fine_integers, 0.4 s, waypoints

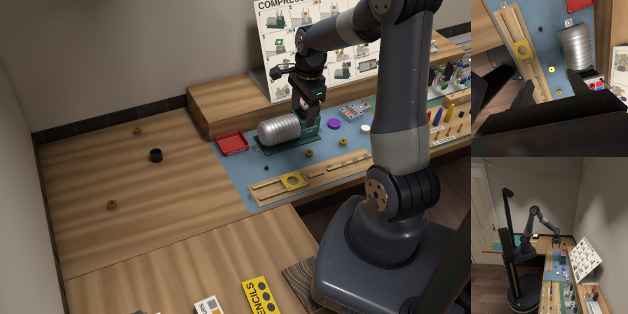R 351 -250 176, 0 -1 -100, 77 -63 1, 69. Base. Camera 79 685 964, 32 -63 -71, -89 -46 1
35143,-24988,17552,28303,13421,14,6869,0,0,0

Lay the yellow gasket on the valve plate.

32661,-15686,5574,28328,13439,41,7002,-11,-11,0
